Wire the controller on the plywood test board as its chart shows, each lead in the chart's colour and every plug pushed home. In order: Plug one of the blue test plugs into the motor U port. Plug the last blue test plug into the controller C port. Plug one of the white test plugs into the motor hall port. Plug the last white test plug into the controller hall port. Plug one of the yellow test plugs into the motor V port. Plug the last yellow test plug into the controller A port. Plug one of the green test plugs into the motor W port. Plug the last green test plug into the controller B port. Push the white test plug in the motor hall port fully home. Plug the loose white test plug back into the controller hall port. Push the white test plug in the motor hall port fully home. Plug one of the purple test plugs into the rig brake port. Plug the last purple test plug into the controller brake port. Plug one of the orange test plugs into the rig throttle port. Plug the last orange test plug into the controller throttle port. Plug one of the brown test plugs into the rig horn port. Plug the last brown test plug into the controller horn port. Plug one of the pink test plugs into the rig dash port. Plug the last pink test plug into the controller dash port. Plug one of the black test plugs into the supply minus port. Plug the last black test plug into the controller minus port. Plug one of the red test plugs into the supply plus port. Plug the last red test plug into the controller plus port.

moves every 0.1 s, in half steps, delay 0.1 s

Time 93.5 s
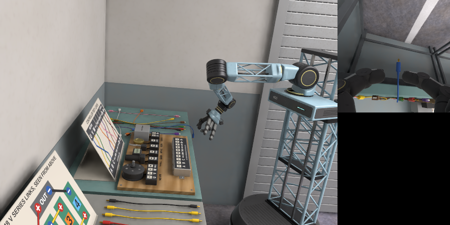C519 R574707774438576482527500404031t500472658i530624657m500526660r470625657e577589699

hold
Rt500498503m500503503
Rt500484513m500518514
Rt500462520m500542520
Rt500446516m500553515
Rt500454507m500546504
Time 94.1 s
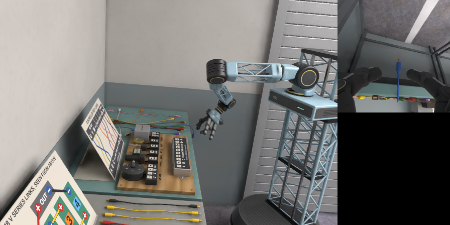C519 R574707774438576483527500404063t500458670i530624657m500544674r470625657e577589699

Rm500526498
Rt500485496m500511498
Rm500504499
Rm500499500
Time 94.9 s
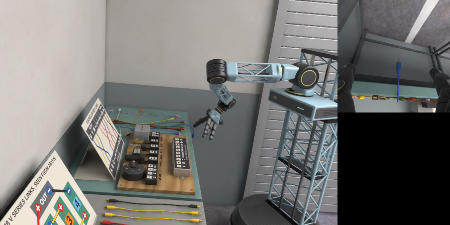C519 R574707774437576483527500404152t500411676i530624657m500586679r470625657e577589699

Rt500523505m500485503
Rt500519504m500485503
Rt500516502m500485502
Rt500512501m500485502
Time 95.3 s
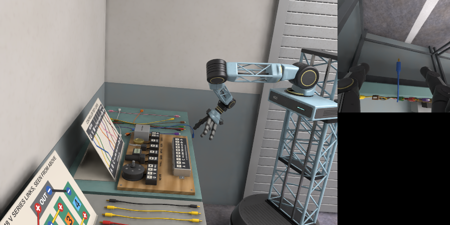C519 R574707774437576483527500404106t500437684i530624657m500567684r470625657e577589699

Rt500508500m500485501
Rt500507499m500485500
Rt500508499m500485500
Rt500509498m500488499
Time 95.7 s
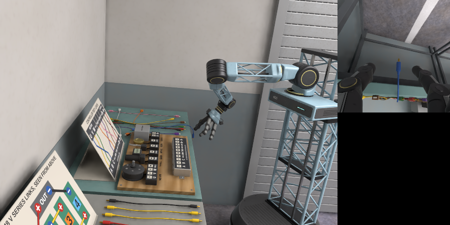C519 R574707774437576483527500404077t500449685i530624657m500549686r470625657e577589699

Rt500516497m500483497
Rt500531492m500473493
Rt500524492m500480493
Rt500512494m500492495
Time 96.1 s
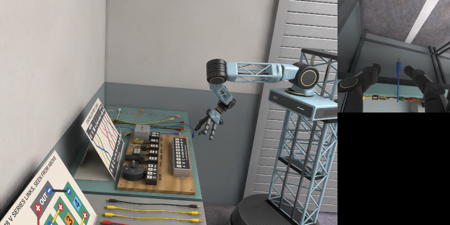C519 R574707774437576483527500404039t500465682i530624657m500528683r470625657e577589699

Rt500499497m500503498
Rt500496499
Rm500504500
hold
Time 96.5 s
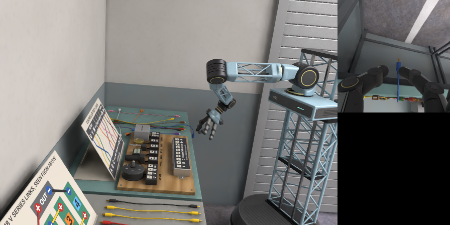C519 R574707774437576483527500404021t500477676i530624657m500521678r470625657e577589699

hold
hold
R487498489500500494500t500498500m500502500
R473498476501500489500t500497500m500503500
R463508468501500489500
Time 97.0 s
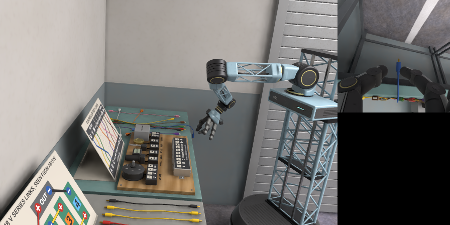C519 R573707773439577483527500404024t500475676i530624657m500523678r470625657e577588698

R462520470501502489500
R466526480
R475524490
R489516497
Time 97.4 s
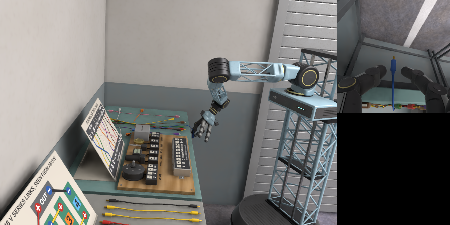C519 R565711767444581484526499403029t500473676i530624657m500525678r470625657e578585689

hold
hold
hold
R500500500t500503500m500498500
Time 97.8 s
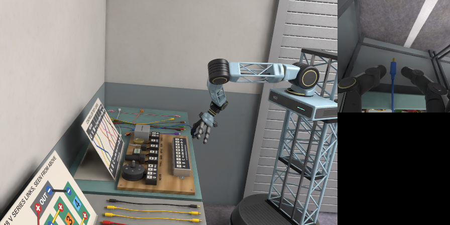C519 R564713767444581484526499403030t500473676i530624657m500526678r470625657e578586689

Rt500506500m500495500
R500498500m500495500
Rt500506500m500495500
Rt500506500m500495500
Rt500506500m500495500
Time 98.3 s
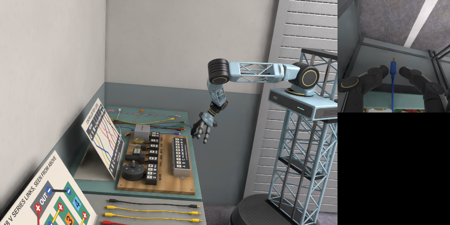C519 R564713767444581484526499403019t500478676i530624657m500521678r470625657e578586689

Rt500506500m500495500
Rt500506500m500495500
Rt500501499m500498499
Rt500509496i500497503m500485494r500498502
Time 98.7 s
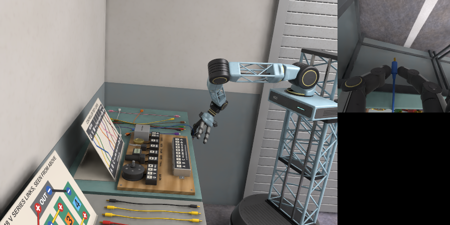C519 R564713767444581484526499403010t500484677i530624657m500517679r470625657e578586689

Rt500517492i500493506m500472486r500494505
Rt500523488i500493506m500465480r500491508
Ri500492506m500466482r500492507
Ri500492506m500466482r500492506
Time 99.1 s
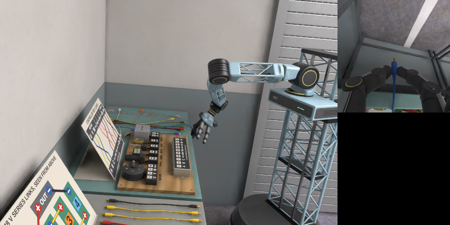C519 R564713767444581484526499403006t500485675i530619662m500515678r470620662e578586689

Ri500492506r500492506
Rt500517493i500492505m500472487r500493505
Rt500511496i500492505m500480492r500496502
Rt500509496i500492505m500483493r500498501
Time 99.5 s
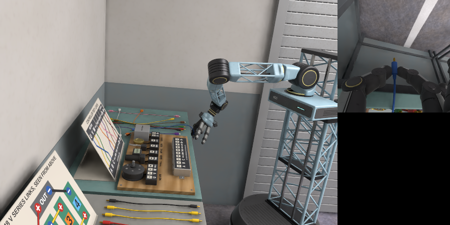C519 R564713767444581484526499403006t500486675i530610668m500515678r470609670e578586689

Rt500510496i500492505
Ri500492504r500496502
hold
hold
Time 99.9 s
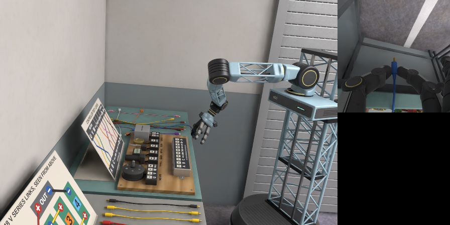C519 R564713767444581484526499403007t500485675i530600674m500515678r470606671e578586689

R516484500i500497501r500496502
R531464499500500498500
R529438499501506487500i500498501r500496502e507452463
R518418500504514474500t500512495m500480491r500497501e517422436
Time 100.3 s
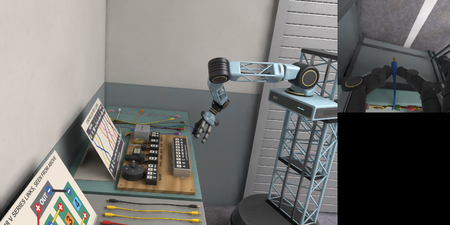C519 R567709767444582484526499403007t500485675i530596676m500515678r470601674e578584688

R507406496505520464500t500515494m500476489r500497501
R497398497508524457500t500517493m500473487r500497501
R483390496508524457500t500519491m500470484r500497501e544394419
R471380493507520463500t500522489m500465480e546410427
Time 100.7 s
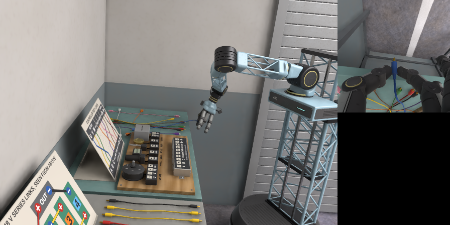C519 R570690767463593493512497401006t500485675i530595676m500515678r470597675e583564674

R456376488506514474500m500465481e544422444
R443376485502508485500e539434457
R436376483e537436466
R434380481e534442473
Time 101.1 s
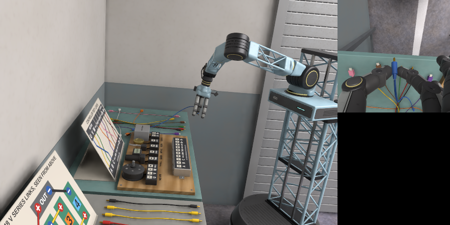C519 R562665764481598499501499400006t500486675i530595676m500515678r470595676e592546662

R431382478500500502500e532448480
R427386479501500504500e529454485
R418392475500500508500e526460487
R410400471499500511500e522468490
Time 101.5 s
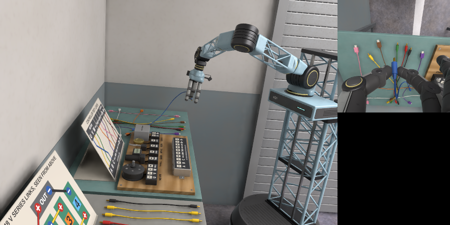C519 R550643761481598500501500400006t500486675i530595676m500515678r470595676e599535657

R403408466499500513500e519474493
R399416467500500516500e516478496
R397420466499500519500e512480499
R398420463499500519500e508484500
